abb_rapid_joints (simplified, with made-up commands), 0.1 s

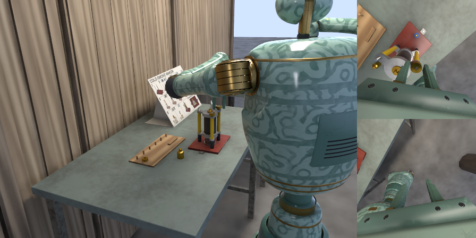R joints 132 64 -113 111 -110 114 -2, 421 -327 333, -1 0 -100, 17 -99 0, 48. L joints 78 23 -71 93 118 -128 -82, 489 94 188, 0 1 -100, -22 -98 -1, 35. Torso joints 353. Base. Camera -775 661 654, 90 -26 -36, -29 -96 -4
T_ROB_R: MoveAbsJ [131.6,63.6,-113.3,111.1,-110.2,114.1,-2.5], v10, fine, tool0;
T_ROB_R: g_MoveTo 48.2;
T_ROB_L: MoveAbsJ [77.5,23.2,-71.2,93.2,118.2,-127.6,-82.0], v10, fine, tool0;
T_ROB_L: g_MoveTo 34.9;
Set_torso [353.3];
Set_base [0.0,0.0,0.0];

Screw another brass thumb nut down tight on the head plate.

T_ROB_R: MoveAbsJ [131.7,63.7,-113.3,111.1,-110.2,114.1,-2.5], v10, fine, tool0;
T_ROB_L: MoveAbsJ [80.9,24.0,-75.6,92.8,118.7,-122.3,-57.5], v200, fine, tool0;
Set_base [0.1,-0.1,0.0];
